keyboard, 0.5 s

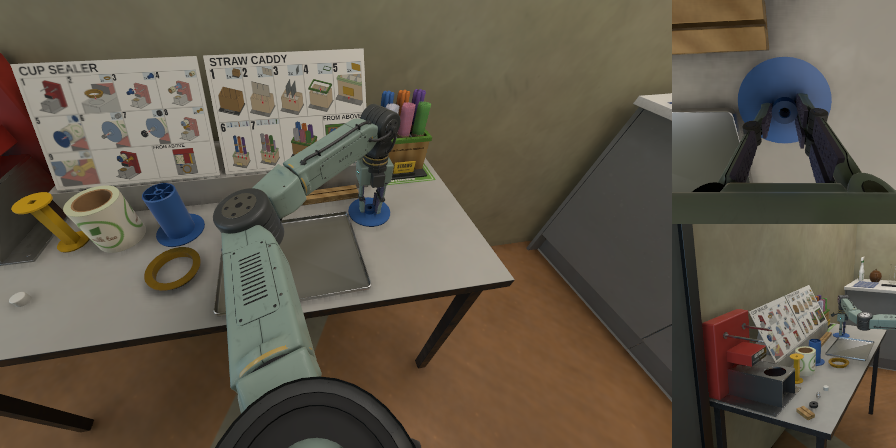R 98 521 583, 0 100 0, 99 0 17, 30. Base. Camera 547, 0 72 70, 100 0 0

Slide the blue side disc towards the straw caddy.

> d75 r13 w29 x3
